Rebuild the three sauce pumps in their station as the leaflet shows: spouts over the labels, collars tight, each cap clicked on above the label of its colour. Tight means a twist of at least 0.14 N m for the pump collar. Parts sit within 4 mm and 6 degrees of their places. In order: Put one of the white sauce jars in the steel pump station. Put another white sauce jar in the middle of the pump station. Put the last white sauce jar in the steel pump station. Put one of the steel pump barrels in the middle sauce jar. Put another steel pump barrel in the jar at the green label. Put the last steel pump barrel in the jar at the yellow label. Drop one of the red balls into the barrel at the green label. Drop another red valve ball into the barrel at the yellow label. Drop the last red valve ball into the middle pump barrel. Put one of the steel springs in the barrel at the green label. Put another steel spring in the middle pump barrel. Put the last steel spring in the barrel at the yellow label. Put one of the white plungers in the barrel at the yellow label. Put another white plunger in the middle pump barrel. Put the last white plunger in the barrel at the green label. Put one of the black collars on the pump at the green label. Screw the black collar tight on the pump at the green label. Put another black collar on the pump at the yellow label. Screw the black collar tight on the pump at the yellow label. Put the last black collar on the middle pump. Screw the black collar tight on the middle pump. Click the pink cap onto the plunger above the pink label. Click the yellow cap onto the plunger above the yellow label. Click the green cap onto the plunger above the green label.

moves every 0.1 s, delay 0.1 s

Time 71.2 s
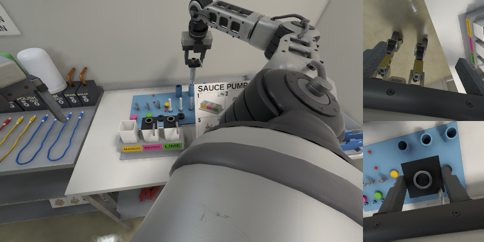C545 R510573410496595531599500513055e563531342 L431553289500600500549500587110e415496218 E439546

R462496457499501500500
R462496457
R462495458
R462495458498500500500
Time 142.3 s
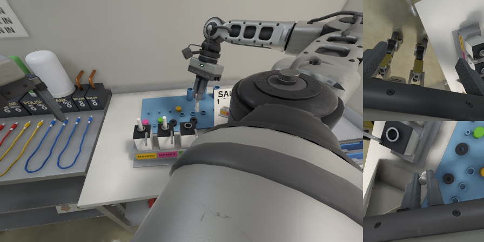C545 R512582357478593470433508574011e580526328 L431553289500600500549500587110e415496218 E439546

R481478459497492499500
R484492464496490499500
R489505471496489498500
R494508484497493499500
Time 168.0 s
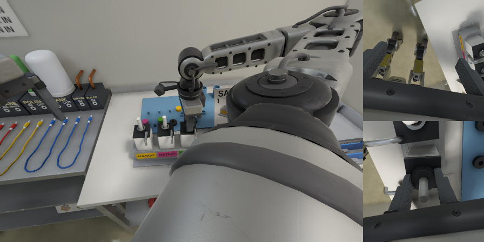C545 R505595336500600500489500599034e575524332 L431552289500600500549500587110e415496218 E439546

R500500500500552500500
R500500500500552500500
R500500500500552500500
R500500500500552500500e499502500
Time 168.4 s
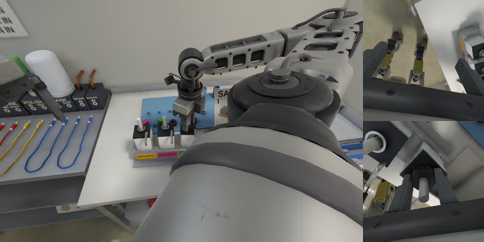C545 R505595336500600500560500580034e575525332 L431553289500600500549500587110e415496218 E439546

R500500500500552500500
R500500500500553500500
R500500500500549500500
R500500500500531500500e499504500
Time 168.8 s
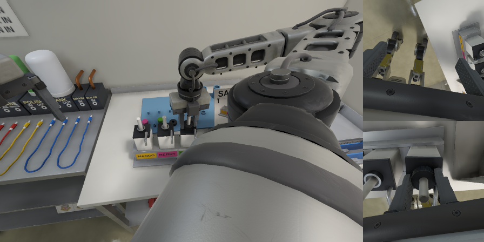C545 R505595336500600500599500516034e575525332 L431552289500600500549500587110e415496218 E439546

hold
R499500500500502500500
hold
hold
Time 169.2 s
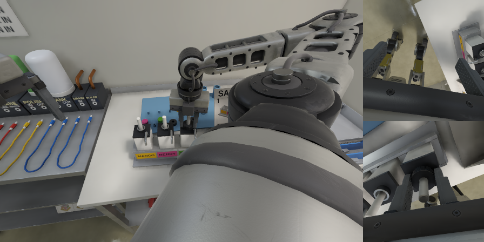C545 R505595336500600500599500488034e575525332 L431552289500600500549500587110e415496218 E439546

R500500500500500500510
R500500500500500500508
R500500500500496500500
R500500499500478500500
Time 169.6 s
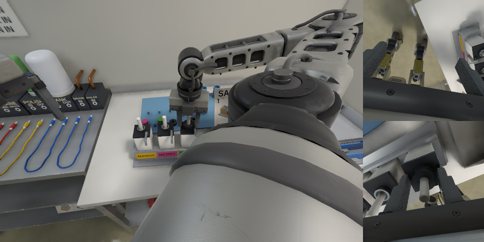C545 R505595336500600500599500488042e575525332 L431552289500600500549500587110e415496218 E439546

R500500499500459500500
R500500500500450500500
R500500501500448500500
R500500500500448500500e500501500
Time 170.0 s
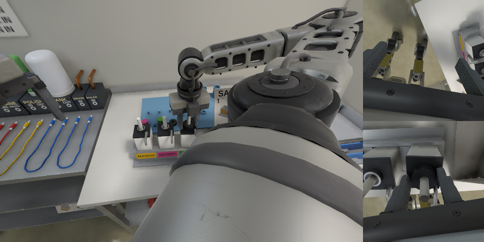C545 R505595336500600500593500537042e575524332 L431552289500600500549500587110e415496218 E439546

R500500500500448501500
R500500500500448501500
R500500500500448500500
R500500500500448500500e500500500
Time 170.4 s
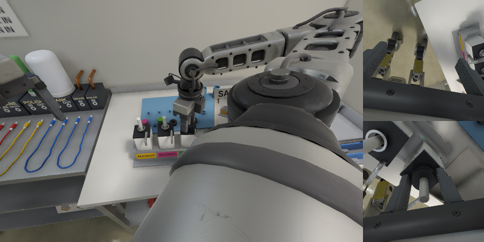C545 R505595336500600500541500591042e576524332 L431552289500600500549500587110e415496218 E439546

R500500500500451500500
R500500500500469500500
R500500500
R500500500500498500500
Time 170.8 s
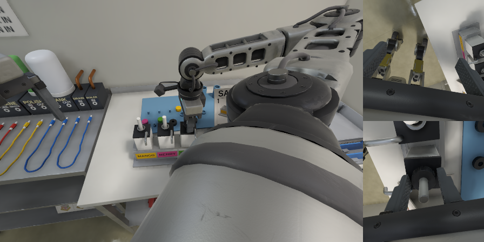C545 R505595336500600500478500598042e575524332 L431552289500600500549500587110e415496218 E439546

hold
hold
R500500500500501500485
hold
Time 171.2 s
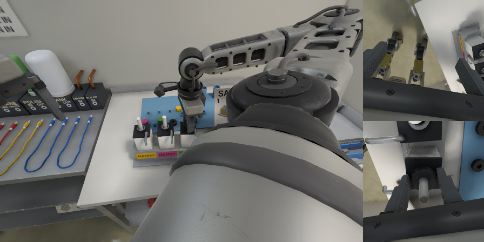C545 R505595336500600500476500597042e575524332 L431552289500600500549500587110e415496218 E439546

hold
hold
R500500500500503500500
R500500500500521500490
R500500500500541500500e500503500
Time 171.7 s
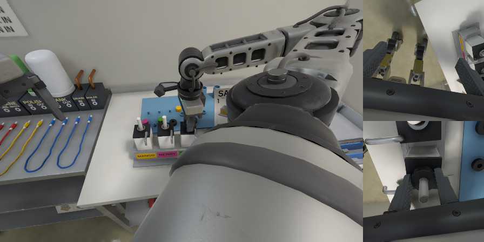C545 R505595336500600500478500598035e575524332 L431552289500600500549500587110e415496218 E439546

R500500500500550500500
R500500500500552500500
R500500500500552500500
R500500500500552500500
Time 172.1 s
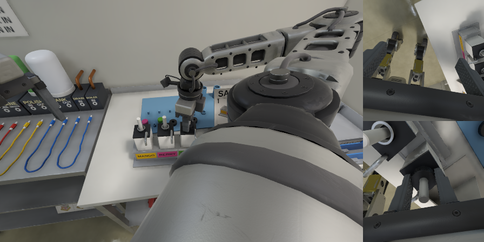C545 R505595336500600500543500590035e575524332 L431552289500600500549500587110e415496218 E439546

R500500500500552500500e501502500
R500500499500553500500
R500500499500553500500
R500500500499549500500e500503500
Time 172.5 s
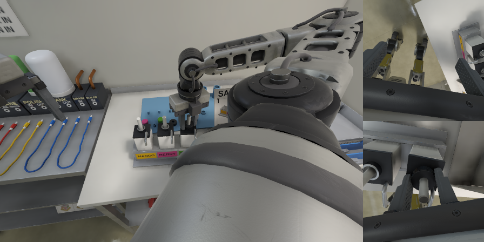C545 R505595336500600501594500535035e575525332 L431552289500600500549500587110e415496218 E439546

R500500500499531500500
hold
hold
R500500499500500500500
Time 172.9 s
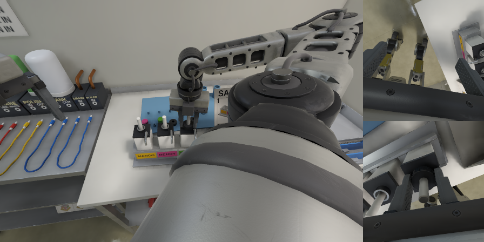C546 R505595336500600500599500488035e575525332 L431552289500600500549500587110e415496218 E439546

hold
hold
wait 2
R500500500500500500510
R500500500500500500507
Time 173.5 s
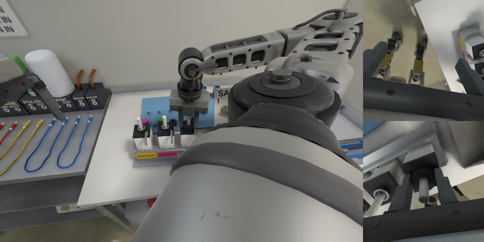C545 R505595336500600500599500488035e575525332 L431552289500600500549500587110e415496218 E439546

hold
hold
R500500500499489500500
R500500500500468500500
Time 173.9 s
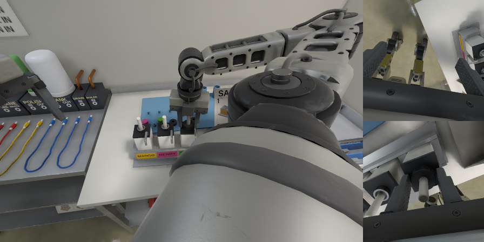C545 R505595336500600500599500488042e576525332 L431552289500600500549500587110e415496218 E439546

R499500500500453500500
R499500500500448500500
R500500500500448500500e500500500
R500500500500448500500
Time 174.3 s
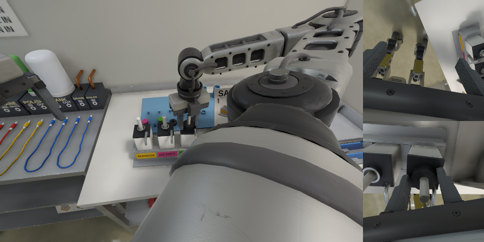C545 R505595336500600500593500537042e575524332 L431552289500600500549500587110e415496218 E439546

R500500500500448500500
R500500500500448500500e502502499
R500500500500448500500
R500500500500448500500
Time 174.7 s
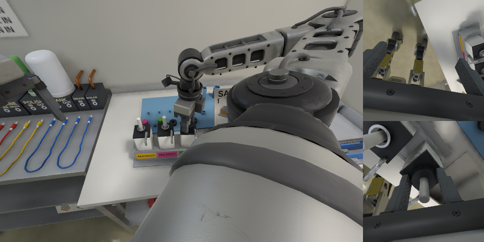C545 R505595336500600500532500595042e575524332 L431552289500600500549500587110e415496218 E439546

R500500500500459500500
R500500500500479500500
hold
hold
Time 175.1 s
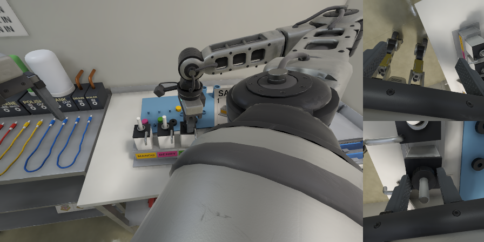C545 R505595336500600500477500597042e575524332 L431552289500600500549500587110e415496218 E439546

R500500500500501500485
hold
hold
hold
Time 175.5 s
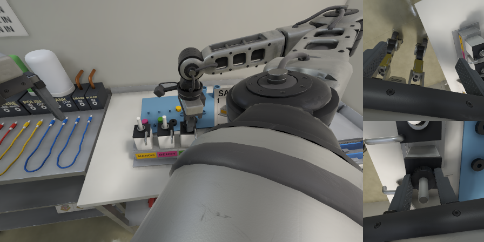C545 R505595336500600500477500597035e575524332 L431552289500600500549500587110e415496218 E439546

R500500500500503500500
R500500500500521500500
R500500500500541500500
R500500500500550500500
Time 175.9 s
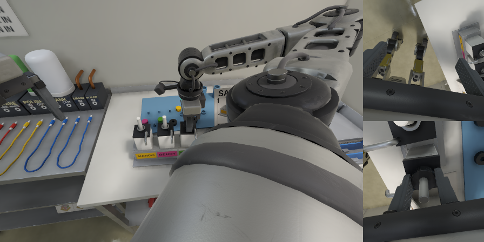C545 R505595336500600500497500600035e575524332 L431552289500600500549500587110e415496218 E439546

R500500500500552501500e500503499
R500500500500552501500
R500500500500552500500
R500500500500553500500
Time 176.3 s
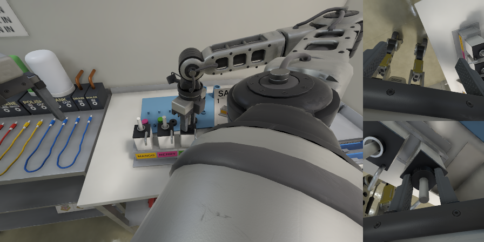C545 R505595336500600500567500574035e575524332 L431552289500600500549500587110e415496218 E439546

R500500500500553500500e500504500
R500500500500552500500
R499500500500548500500
R500500500500531500500
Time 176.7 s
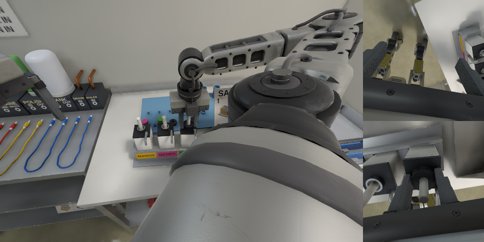C545 R505595336500600500600500507035e575525332 L431552289500600500549500587110e415496218 E439546

R500500500500512501500
hold
hold
R499500500500500500510
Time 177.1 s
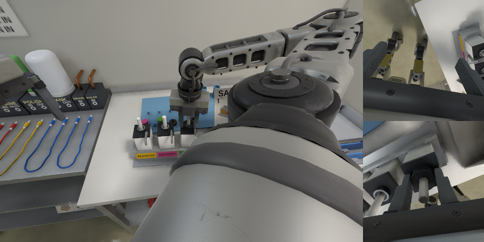C545 R505595336500600500599500488035e576525332 L431552289500600500549500587110e415496218 E439546

R499500500500500500507
R500500500500496500500
R500500500500478500500
R500500500500459500500
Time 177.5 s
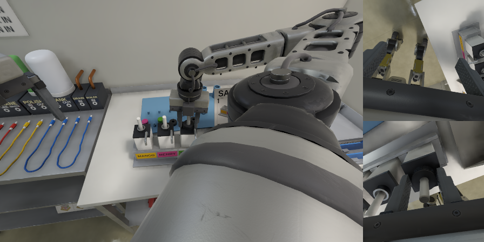C545 R505595336500600500600500494042e575525332 L431552289500600500549500587110e415496218 E439546

R500500500500450500500e500501500
R500500500500448500500
R500500500500448500500
R500500500500448500500
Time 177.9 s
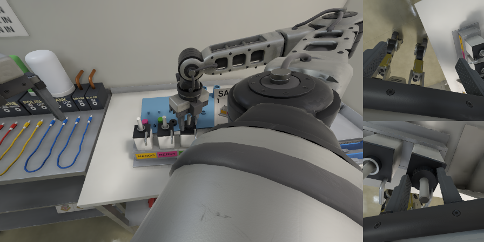C545 R505595336500600500578500562042e575525332 L431552289500600500549500587110e415496218 E439546

R500500500500448500500
R500500500500448500500e500501500
R500500500500448500500
R500500500500451500500
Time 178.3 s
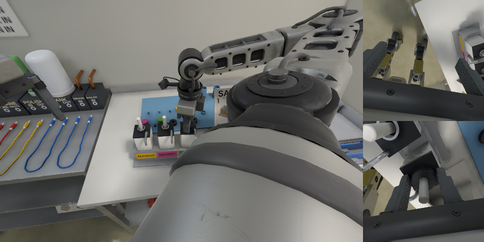C545 R505595336500600500514500599042e575524332 L431552289500600500549500587110e415496218 E439546

R500500500500469500500
R500500500500488500500
hold
hold
